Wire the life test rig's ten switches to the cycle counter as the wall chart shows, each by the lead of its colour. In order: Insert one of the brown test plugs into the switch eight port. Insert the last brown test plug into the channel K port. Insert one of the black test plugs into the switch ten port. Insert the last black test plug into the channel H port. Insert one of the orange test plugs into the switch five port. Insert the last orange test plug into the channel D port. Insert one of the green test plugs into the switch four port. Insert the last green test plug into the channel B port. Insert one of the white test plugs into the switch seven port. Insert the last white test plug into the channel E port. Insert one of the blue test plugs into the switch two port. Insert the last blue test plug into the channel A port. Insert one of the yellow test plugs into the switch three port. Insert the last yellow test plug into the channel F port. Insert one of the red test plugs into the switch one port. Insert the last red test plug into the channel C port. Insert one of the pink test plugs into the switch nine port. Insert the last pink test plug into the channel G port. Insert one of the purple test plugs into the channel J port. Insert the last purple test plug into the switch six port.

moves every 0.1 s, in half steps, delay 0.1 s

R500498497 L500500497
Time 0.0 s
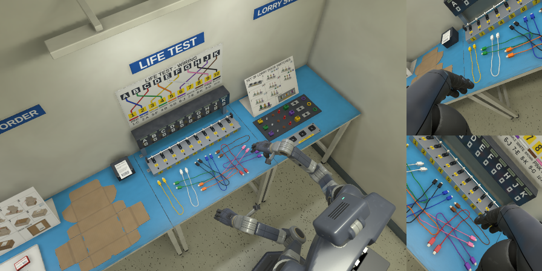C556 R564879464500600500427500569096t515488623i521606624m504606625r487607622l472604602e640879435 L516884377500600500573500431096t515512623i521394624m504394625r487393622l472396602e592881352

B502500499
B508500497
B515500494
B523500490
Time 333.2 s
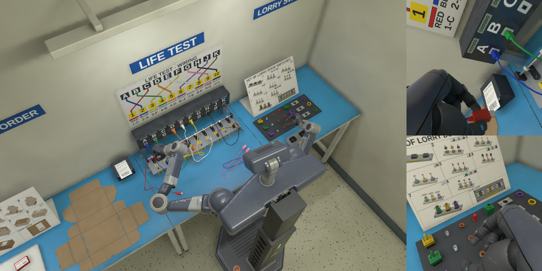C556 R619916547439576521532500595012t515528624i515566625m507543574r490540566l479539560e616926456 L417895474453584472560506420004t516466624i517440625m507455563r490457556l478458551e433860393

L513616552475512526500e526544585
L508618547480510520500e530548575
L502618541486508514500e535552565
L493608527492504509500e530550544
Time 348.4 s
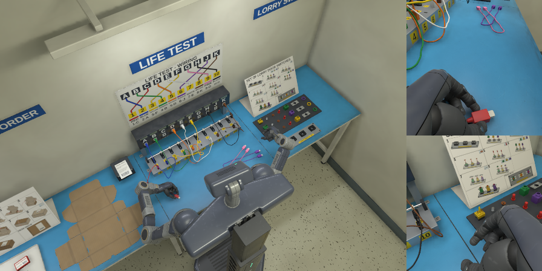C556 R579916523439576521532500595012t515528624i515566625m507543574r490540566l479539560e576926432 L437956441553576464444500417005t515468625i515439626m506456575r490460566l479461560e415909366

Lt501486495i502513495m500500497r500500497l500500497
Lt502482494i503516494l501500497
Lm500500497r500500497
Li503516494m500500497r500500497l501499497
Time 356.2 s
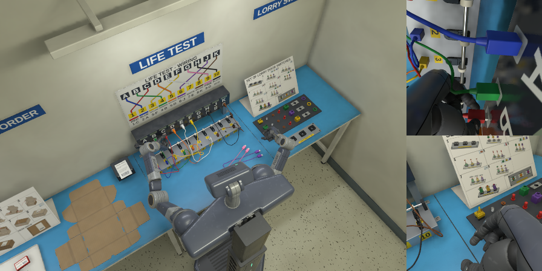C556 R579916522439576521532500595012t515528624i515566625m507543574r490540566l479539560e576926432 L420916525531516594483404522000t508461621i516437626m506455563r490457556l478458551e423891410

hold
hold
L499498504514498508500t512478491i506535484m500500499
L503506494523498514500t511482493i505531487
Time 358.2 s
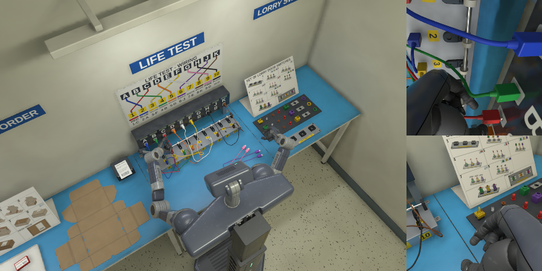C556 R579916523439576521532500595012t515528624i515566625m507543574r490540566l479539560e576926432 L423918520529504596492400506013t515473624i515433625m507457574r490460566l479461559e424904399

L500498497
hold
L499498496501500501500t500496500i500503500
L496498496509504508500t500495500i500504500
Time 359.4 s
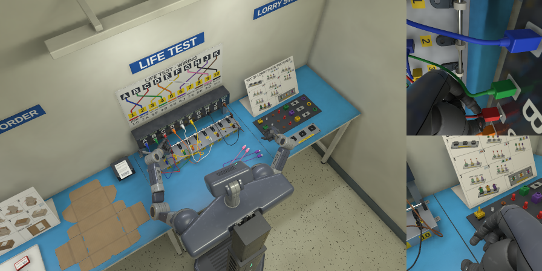C556 R579916523439576521532500595012t515528624i515566625m507543574r490540566l479539560e576926432 L423917520532500595500400500000t515461625i516442626m507457574r490460566l479461560e424905398

L494492506493500496500t501493498i501507498r500500499l500500499
L490492507493500496500t502488496i502512496m500500497r500500497l500500497
L490492510491500494500t503485494i503517494l501500497
L486490514490498493500m500500497r500500497
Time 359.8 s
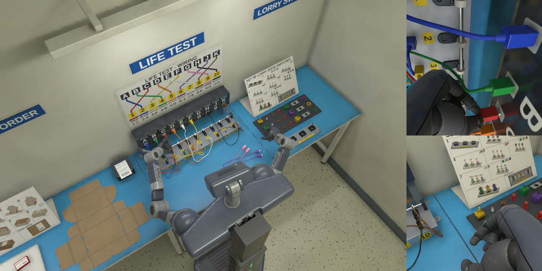C556 R579916523439576521532500595012t515528624i515566625m507543574r490540566l479539560e576926432 L423917521533504594498400505000t513458624i516442626m507457573r490460565l478461558e423903400

L482488519490498493500t504490496i503514495m500500497r500500497l501499497
L482488519t504496499i502510497m500500497
L487490519m500500497r500499498
L490492516
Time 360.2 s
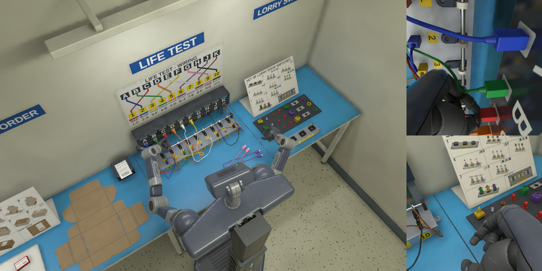C556 R579916522439576521532500595012t515528624i515566625m507543574r490540566l479539560e576926432 L422916522534510594493401513000t511456623i516442626m507456569r490460561l479460555e422897404

hold
hold
L499502504517498508500
L508508494527498515500t504500500i501506498m500500502r499500501l500500501
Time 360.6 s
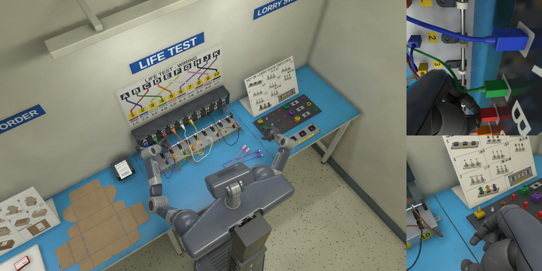C556 R579916522439576521532500595012t515528624i515566625m507543574r490540566l479539560e576926432 L422916522534509594494401511000t512456623i516442626m507456568r490459560l479460554e423900402

L508508494518498510500t503508500i500498499m500501503r500501503l500500503
Lt501513500i499491500m500502504r500502504
Lt501512500i499489500m500501504l500500503
Lt500511500r500500502
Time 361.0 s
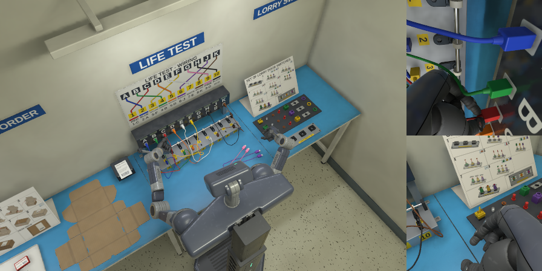C556 R578916523439576521532500595012t515528624i515566625m507543574r490540566l479539560e576926433 L423917521533500594499400500000t515464624i516441625m507457570r490460563l479460557e424904399

Lt500504500l500500502
Li499500500m499499501r500499501
Lt500499500i500501500r500499501l500501501
Lm500499501
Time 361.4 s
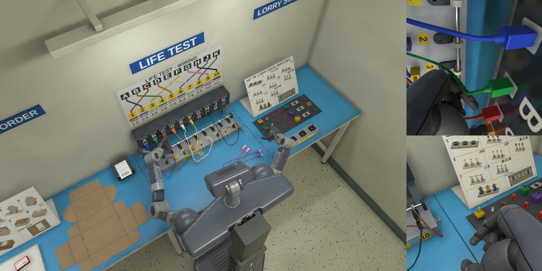C556 R579916523439576521532500595012t515528624i515566625m507543574r490540566l479539560e576926432 L423917521533500595500400500012t515473624i515434625m506457573r490460565l479460559e424905399

Lm500499501
L499498496
hold
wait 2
L496498484
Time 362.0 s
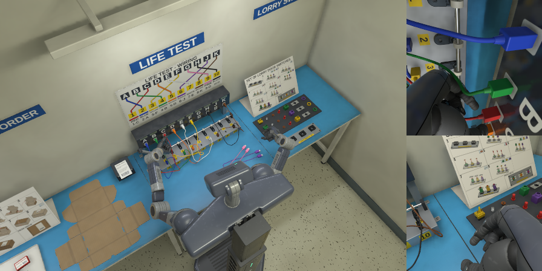C556 R579916523439576521532500595012t515528624i515566625m507543574r490540566l479539560e576926432 L423917521533500595500400500012t515472624i515434625m506457574r490460566l479461559e424905398

L490498468
L494496449e493520459
L505492432
L525490415501500501500
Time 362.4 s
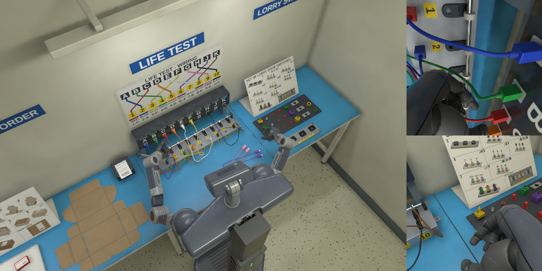C556 R579916523439576521532500595012t515528624i515566625m507543574r490540566l479539560e576926432 L422917513532500595500400500012t515472624i515434625m506457574r490460566l479461559e423908393

L546492405
L560496405501500507500
L563500413503500517500e553546432
L554502430506500534500
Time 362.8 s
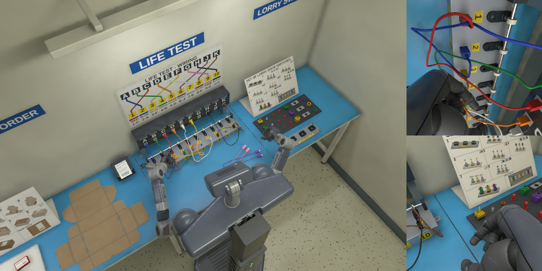C556 R579916523439576521532500595012t515528624i515566625m507543574r490540566l479539560e576926432 L432916493532501595504400499012t515472624i515434625m506457574r490460566l479461559e430919377

L542504446510500549500
L535504456515502556500
L531504460518506556500
L526504462516508555500
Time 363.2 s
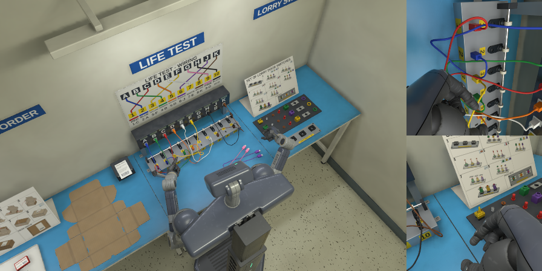C556 R579916523439576521532500595012t515528624i515566625m507543574r490540566l479539560e576926432 L441917481532504595540409490012t515472624i515434625m506457574r490460566l479461559e446927365

L524502462515512554500
L522502463515518554500
L522504463512522554500
L522504463505526552500
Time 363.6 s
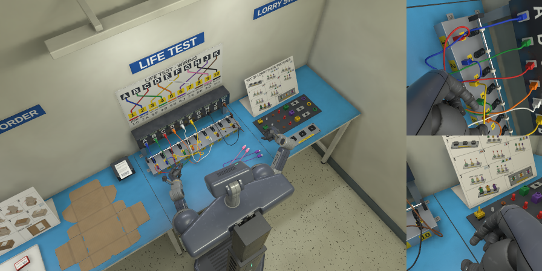C556 R579916523439576521532500595012t515528624i515566625m507543574r490540566l479539560e576926432 L446918473540508591571435474012t515472624i515434625m506457574r490460566l479461559e473930355

L521504464498528551500
L521502464493530550500
L521500464488530550500
L524500464482526550500
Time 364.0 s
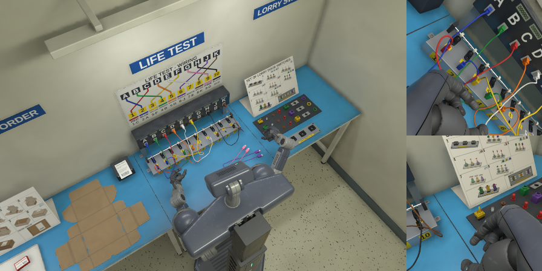C556 R579916523439576521532500595012t515528624i515566625m507543574r490540566l479539560e576926432 L452919465552528580584465458012t515472624i515434625m506457574r490460566l479461559e486927351

L525500463478524548500
L528500460474522547500
L529500462474518547500
L531502460478514543500
